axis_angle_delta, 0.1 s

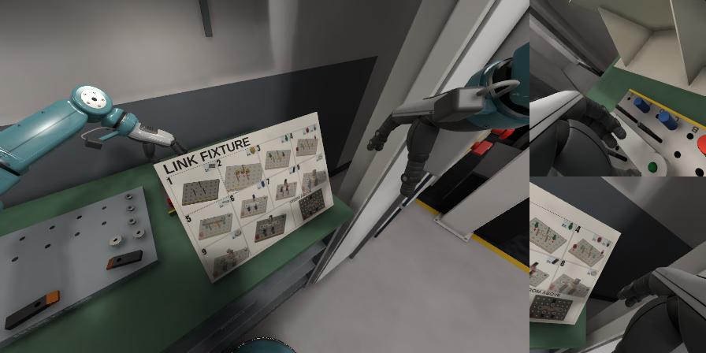R 405 -208 278, 0 0 -100, 100 0 0, 96, tips 15 -12 123, 21 106 124, 4 106 125. L 581 309 120, 1 -1 -100, -36 93 -1, 39, tips 15 -20 124, 22 -74 125, 4 -74 125. Base. Camera 162 2 476, 72 2 -69, 3 -100 0

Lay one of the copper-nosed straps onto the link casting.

left position: -3.0 0.4 -0.3; rotation: 0.00 0.05 -1.00 9.5; gripper: 4.0; thumb: 0.0 0.0 0.0; index: 0.0 0.0 0.0; middle: 0.0 0.0 0.0
base: 0.0 0.0 0.0
